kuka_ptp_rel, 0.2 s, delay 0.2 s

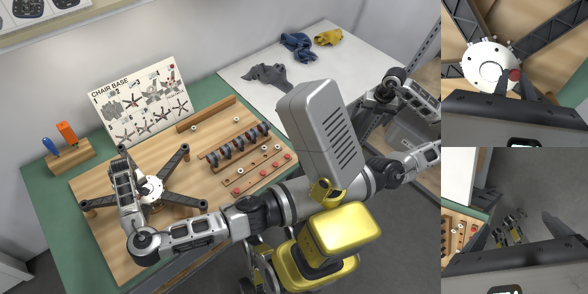R joints 135 89 -108 121 -75 112 -109, 300 -380 257, 0 0 -100, -57 -82 0, 110. L joints 55 94 -61 90 92 -85 -160, 336 558 117, 0 0 -100, -40 92 0, 24. Torso joints 367. Base. Camera -231 401 1124, 55 -18 -81, -31 -95 -1

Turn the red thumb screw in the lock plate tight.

L: PTP_REL {A1 -0.01, A2 0.01, A3 0.00, A4 0.04, A5 -0.03, A6 0.03, A7 -0.23}
L: GRIP(33.6)
